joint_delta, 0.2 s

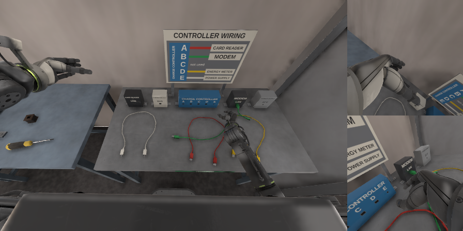R joints -4 26 -14 104 -22 -41 125, 545 -272 88, 76 40 -51, 46 -89 -2, 19, tips 13 17 104, 13 62 105, 5 37 62, -9 33 55, -18 33 50. L joints -10 74 30 141 52 -64 121, 468 294 432, 62 -64 -45, -67 -73 11, 81, tips 13 10 103, 18 -89 104, 3 -89 105, -11 -90 102, -24 -88 86. Torso joints 823. Base. Camera 124 2 663, 57 1 -82, 2 -100 0

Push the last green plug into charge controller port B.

R483556437541549528449499t500500500i500500500m500500500r500500500l500500500 L501501499500500500501500 B500500500
